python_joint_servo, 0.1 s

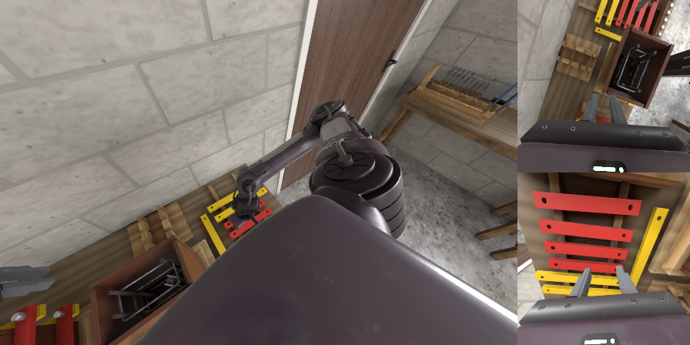R joints 55 63 -100 121 -51 -41 -42, 322 -224 120, 17 -1 -99, 6 100 0, 46. L joints 125 53 -120 111 -68 27 59, 460 191 408, 0 -26 -97, -100 -1 0, 21. Torso joints 841. Base. Camera 102 -57 812, 38 -46 -80, -77 -64 0
right.servo_j([0.965, 1.108, -1.742, 2.106, -0.896, -0.710, -0.740])
right.gripper.move(0.046)
left.servo_j([2.182, 0.927, -2.094, 1.941, -1.191, 0.463, 1.038])
left.gripper.move(0.021)
torso.move(0.841)
base.move(0.000, 0.000, 0.000)

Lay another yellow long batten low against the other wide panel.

right.servo_j([0.969, 1.124, -1.680, 1.998, -0.982, -0.573, -0.539])
left.servo_j([2.183, 0.928, -2.093, 1.942, -1.191, 0.463, 1.039])
